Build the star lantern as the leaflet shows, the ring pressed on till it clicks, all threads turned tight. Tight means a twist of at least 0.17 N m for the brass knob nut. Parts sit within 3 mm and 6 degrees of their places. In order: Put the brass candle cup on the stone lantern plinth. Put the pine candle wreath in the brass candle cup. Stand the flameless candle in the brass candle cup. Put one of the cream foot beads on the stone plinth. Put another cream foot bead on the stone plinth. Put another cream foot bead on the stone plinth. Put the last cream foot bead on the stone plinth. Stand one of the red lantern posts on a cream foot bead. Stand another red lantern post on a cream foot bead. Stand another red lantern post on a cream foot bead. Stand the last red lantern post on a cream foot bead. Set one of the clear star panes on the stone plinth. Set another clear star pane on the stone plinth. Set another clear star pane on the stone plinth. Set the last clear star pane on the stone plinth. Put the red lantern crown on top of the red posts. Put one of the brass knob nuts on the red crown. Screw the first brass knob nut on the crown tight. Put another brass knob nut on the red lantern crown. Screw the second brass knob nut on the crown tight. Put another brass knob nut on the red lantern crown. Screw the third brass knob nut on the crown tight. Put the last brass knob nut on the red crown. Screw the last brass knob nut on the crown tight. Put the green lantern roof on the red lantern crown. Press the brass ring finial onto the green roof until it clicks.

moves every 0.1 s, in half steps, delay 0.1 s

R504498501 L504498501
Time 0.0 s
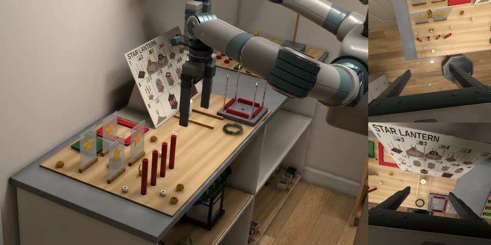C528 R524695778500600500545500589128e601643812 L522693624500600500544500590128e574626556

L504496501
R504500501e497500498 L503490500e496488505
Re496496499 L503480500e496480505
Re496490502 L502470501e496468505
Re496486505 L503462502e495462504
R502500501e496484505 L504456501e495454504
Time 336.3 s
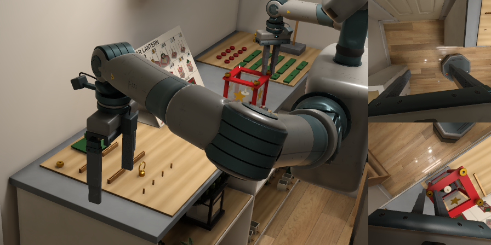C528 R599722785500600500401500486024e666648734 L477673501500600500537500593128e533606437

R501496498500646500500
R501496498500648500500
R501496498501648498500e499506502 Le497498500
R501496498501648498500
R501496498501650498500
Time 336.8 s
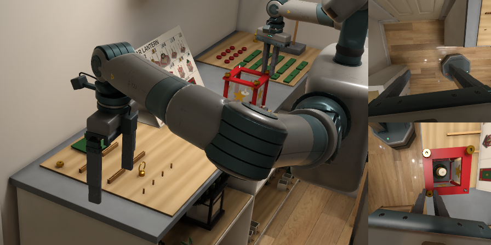C528 R599722785500600500436500577024e666648734 L477673501500600500537500593128e533606437

R501496498500654500500
R501496498500650500500
R501496498500622500500
R501496498500578500500
hold
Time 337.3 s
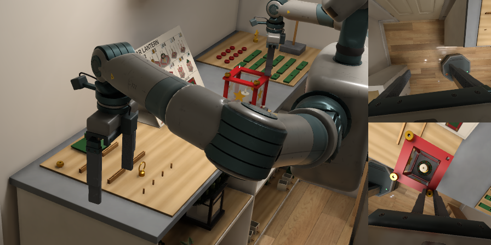C528 R599722785500600500525500597024e666648734 L477673501500600500537500593128e533606437

hold
hold
hold
R501496498500500500510
R501496498500500500508
hold
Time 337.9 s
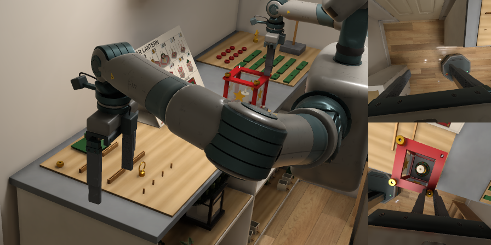C528 R599722785500600500530500595032e666648734 L477673501500600500537500593128e533606437

R502498497
R502498497500492500500
R502498497500452500500
R501498498500408500500
R501498498500374500500
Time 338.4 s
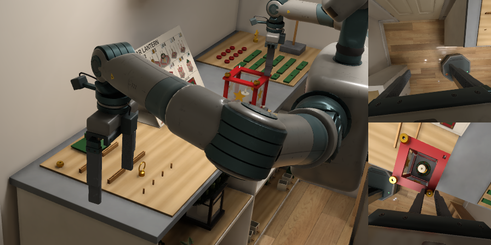C528 R599722785500600500509500600032e666648734 L477673501500600500537500593128e533606437

R501498498500360500500
R501498498500354500500
R502498497500354500500e500506500 Le499496502
R502498497502354501500
R501496498502352501500
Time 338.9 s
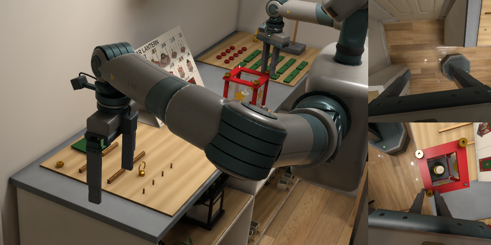C528 R599722785500600500421500561032e666648734 L477673501500600500537500593128e533606437

R501498498500350500500
R501498498500352500500
R501498498500354500500
R501496498500354500500
R501498498500354500500
